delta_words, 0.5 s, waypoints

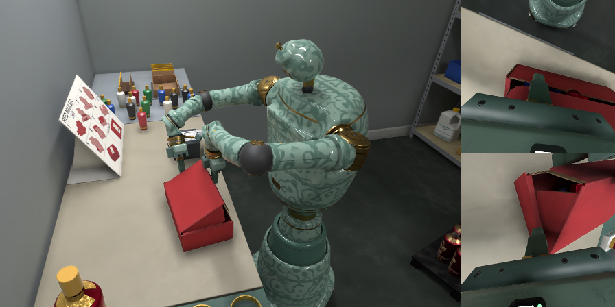R -177 787 1028, 17 88 -45, 33 -48 -81, 0. L -54 790 1001, -1 100 4, 37 4 -93, 0. Base. Camera 875, 0 56 83, 100 -1 0

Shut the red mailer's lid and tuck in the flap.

R right 2 down 10 away 1 tipaway 1 L right 3 up 10 near 2 cw 1 open 1
